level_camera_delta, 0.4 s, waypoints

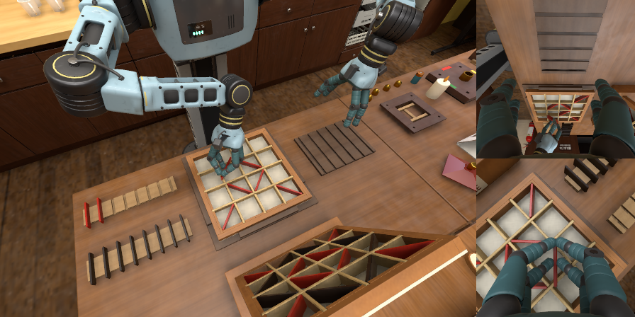R -47 547 333, -16 89 -43, -95 -1 33, 0, tips 19 -6 130, 19 7 131, -19 9 131, -19 -10 131. L 272 450 477, -27 95 -12, 42 0 -91, 112, tips 19 66 131, 19 -66 131, -19 -66 131, -19 66 131. Base. Camera 622, -1 83 56, 100 1 0

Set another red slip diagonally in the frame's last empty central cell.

R513506505499503500500t500502500i500497498m500496498r500504498 L499500500t500500500i500500500m500500500r500500500 B500500500
